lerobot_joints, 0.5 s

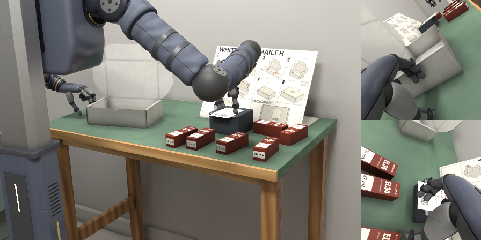R joints -13 53 14 105 84 -74 -58, 405 -394 921, 4 -3 -100, 52 86 0, 60, tips 15 9 125, 23 84 125, 6 85 125, -10 40 66, -21 39 60. L joints 15 37 -14 71 105 -77 -94, 481 253 842, 9 -45 -89, -17 87 -46, 52, tips 15 -13 125, 24 -80 125, 6 -80 125, -9 -40 66, -21 -39 60. Torso joints 781. Base. Camera -1080 -984 1355, 85 44 -28, 45 -89 -4
{"right_j1.pos": -12.8, "right_j2.pos": 52.9, "right_j3.pos": 14.3, "right_j4.pos": 105.5, "right_j5.pos": 83.7, "right_j6.pos": -74.4, "right_j7.pos": -57.9, "right_grip.pos": 63, "right_thumb_x.pos": 14.8, "right_thumb_y.pos": 9.1, "right_thumb_z.pos": 124.7, "right_index_x.pos": 23.4, "right_index_y.pos": 83.8, "right_index_z.pos": 125.1, "right_middle_x.pos": 6.0, "right_middle_y.pos": 84.6, "right_middle_z.pos": 124.8, "right_ring_x.pos": -9.6, "right_ring_y.pos": 40.5, "right_ring_z.pos": 66.1, "right_little_x.pos": -21.0, "right_little_y.pos": 39.2, "right_little_z.pos": 59.7, "left_j1.pos": 14.7, "left_j2.pos": 37.1, "left_j3.pos": -14.4, "left_j4.pos": 71.3, "left_j5.pos": 105.3, "left_j6.pos": -76.5, "left_j7.pos": -93.5, "left_grip.pos": 55, "left_thumb_x.pos": 15.1, "left_thumb_y.pos": -12.9, "left_thumb_z.pos": 124.6, "left_index_x.pos": 23.6, "left_index_y.pos": -80.4, "left_index_z.pos": 125.4, "left_middle_x.pos": 6.2, "left_middle_y.pos": -80.4, "left_middle_z.pos": 125.2, "left_ring_x.pos": -9.5, "left_ring_y.pos": -40.2, "left_ring_z.pos": 65.8, "left_little_x.pos": -21.3, "left_little_y.pos": -38.9, "left_little_z.pos": 59.9, "t1.pos": 780.7, "forward.pos": 0.0, "left.pos": 0.0, "turn_left.pos": 0.0}

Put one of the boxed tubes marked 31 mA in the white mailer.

{"right_j1.pos": -16.8, "right_j2.pos": 48.6, "right_j3.pos": 27.2, "right_j4.pos": 99.5, "right_j5.pos": 94.6, "right_j6.pos": -88.7, "right_j7.pos": -73.8, "right_grip.pos": 63, "right_thumb_x.pos": 14.9, "right_thumb_y.pos": 9.2, "right_thumb_z.pos": 124.7, "right_index_x.pos": 23.4, "right_index_y.pos": 83.9, "right_index_z.pos": 125.1, "right_middle_x.pos": 5.9, "right_middle_y.pos": 84.7, "right_middle_z.pos": 124.8, "right_ring_x.pos": -9.6, "right_ring_y.pos": 40.2, "right_ring_z.pos": 66.4, "right_little_x.pos": -20.7, "right_little_y.pos": 39.2, "right_little_z.pos": 59.9, "left_j1.pos": 14.7, "left_j2.pos": 37.2, "left_j3.pos": -14.4, "left_j4.pos": 71.5, "left_j5.pos": 105.3, "left_j6.pos": -76.5, "left_j7.pos": -93.4, "left_grip.pos": 55, "left_thumb_x.pos": 15.0, "left_thumb_y.pos": -13.2, "left_thumb_z.pos": 124.6, "left_index_x.pos": 23.5, "left_index_y.pos": -80.6, "left_index_z.pos": 125.4, "left_middle_x.pos": 6.1, "left_middle_y.pos": -79.9, "left_middle_z.pos": 125.2, "left_ring_x.pos": -9.5, "left_ring_y.pos": -39.8, "left_ring_z.pos": 65.5, "left_little_x.pos": -21.1, "left_little_y.pos": -38.8, "left_little_z.pos": 59.9, "t1.pos": 780.0, "forward.pos": 0.0, "left.pos": 0.0, "turn_left.pos": 0.0}
